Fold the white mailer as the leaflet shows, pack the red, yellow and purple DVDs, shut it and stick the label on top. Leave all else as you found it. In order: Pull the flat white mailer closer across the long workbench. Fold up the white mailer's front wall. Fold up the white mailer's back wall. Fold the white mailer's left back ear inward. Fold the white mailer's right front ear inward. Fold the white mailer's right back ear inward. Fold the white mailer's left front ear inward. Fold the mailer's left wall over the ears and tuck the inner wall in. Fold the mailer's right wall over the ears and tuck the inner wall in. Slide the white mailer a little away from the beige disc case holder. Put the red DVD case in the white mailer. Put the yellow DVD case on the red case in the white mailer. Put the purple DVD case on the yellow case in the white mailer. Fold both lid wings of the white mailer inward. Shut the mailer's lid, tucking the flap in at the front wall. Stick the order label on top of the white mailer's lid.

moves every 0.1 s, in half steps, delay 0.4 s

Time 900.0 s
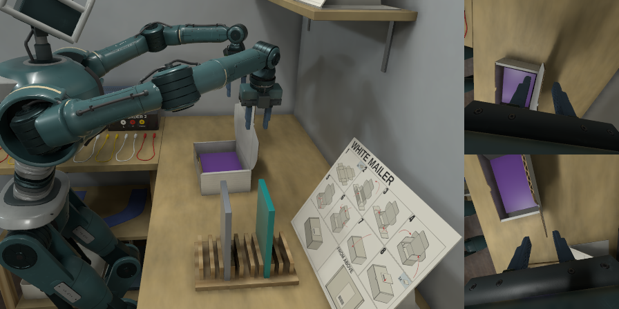C526 R515607509495598517598502518041e468557444 L501607589498600500598502518040e428559603

R500542507 L498542501
R500516503
hold
hold
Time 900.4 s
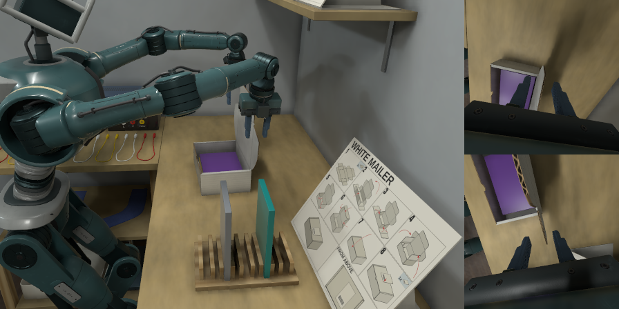C526 R515616510495598517598502518041e469561444 L502616589498600500598502518040e429563604

hold
hold
hold
R500500500499502498500 L500500500500496500500
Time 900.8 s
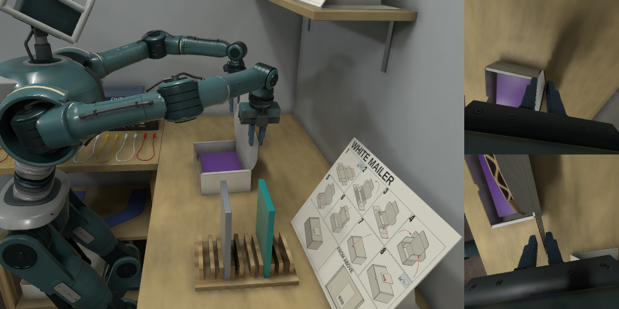C526 R515621512495598517598502518013e470564445 L501621589498600500598502518013e429565605

R493498500499520498500e496484488 L493500498500478500500e492490503
R484498499499540498500 L484500495500458500500
R480498500499552498500 L478500491500448500500
R480500503500554500500 L477500489500446500500
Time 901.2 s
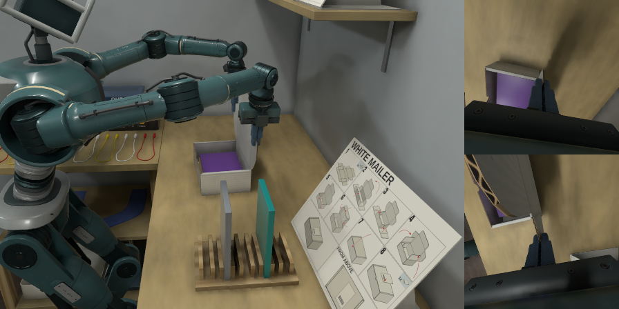C526 R515621512495598517598502518002e470564445 L501621589498600500598502518002e429565605

R481500504500554500500 L480500487500446500500
R480498507500554500500 L481500484498446501500e490490507
R482498509500554500500 L482500483498446501500e489486506
R481500511500554500500 L482500483500446500500
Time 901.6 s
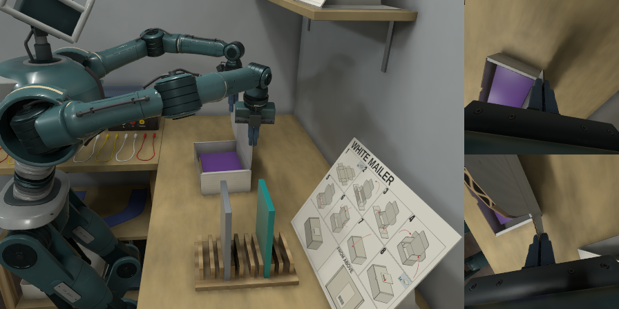C526 R512621511500599517600501494002e469561441 L499621589499600500591501541002e426564607

R481500511500554500500 L484500482500446500500
R482500513500554500500e489472518 L487500480500446500500
R484500515499554498500 L489500478499444498500
R485500516500554497500 L491500477499446498500e496486498
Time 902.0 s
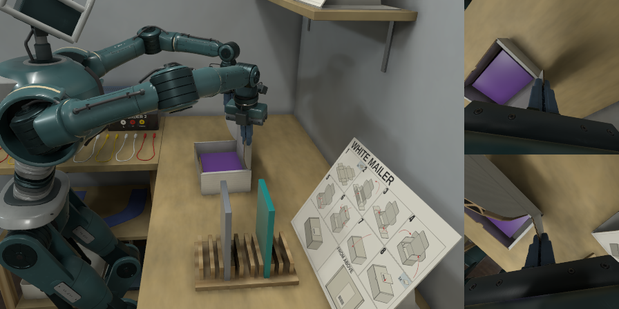C526 R508621512506599515590501457002e467556439 L495621586499600500569501572002e423562609

R486500518500554497500 L491500477499446498500
R488500517502554499500 L492500476499446498500
R486502518502552496500 L492502476496446495500
R482504516503552490500 L491506474497448490500
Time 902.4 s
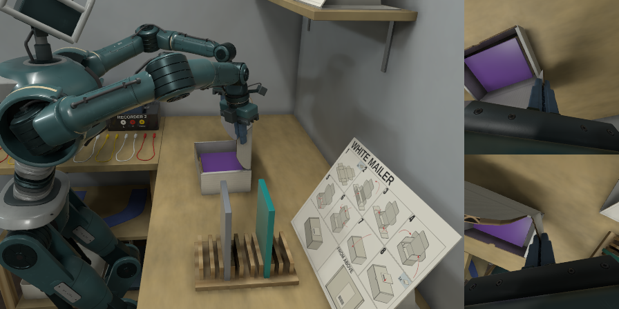C526 R505621515513598512567500426002e465551442 L492621582500600501537499593002e422560610

R476508515507546480500 L485510476497454480500
R470514510510538470500 L477516479500462470500
R465522503510524460500 L469524485501476462500e451490534
R462530496510510453500e472464523 L463532490505490454500e443500540
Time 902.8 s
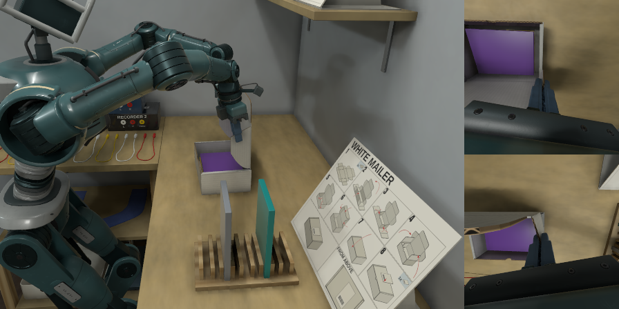C526 R502621518519598506535500406002e463546448 L490622577503600501499499600002e421558610

R461538491509502448500e489492523 L461538494507498450500e445516540
R464542492509500448500e499512538 L464542495507502450500e455542541
R471544491506498448500e506528555 L470544497509506451500e466562538
R476542491504496452500e518550554 L474540499509508456500
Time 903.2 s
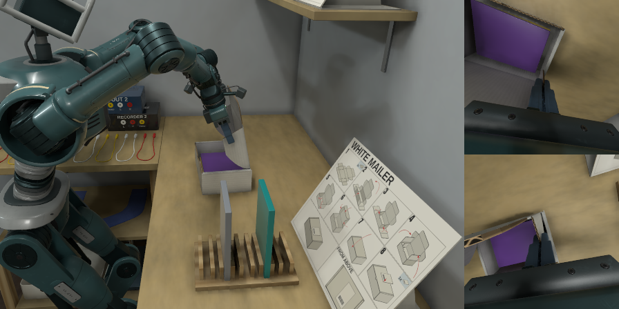C526 R496624520539592505509502400002e457538453 L486625573523597505473501596002e414556615

R486528495502496469500e518544534 L484526499507506472500
Re510524513
R503502500500502497500
hold
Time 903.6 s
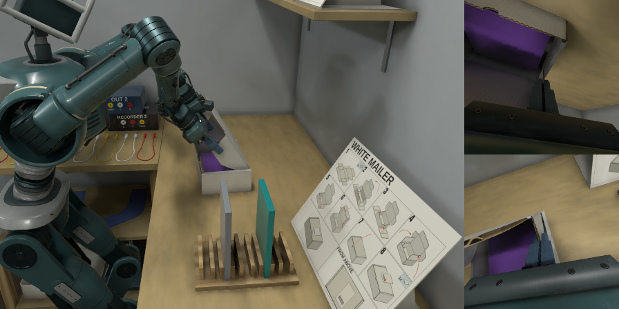C526 R489632518570571511512504401002e456538461 L479634572557581512475503597002e405564622

hold
hold
hold
L500498497
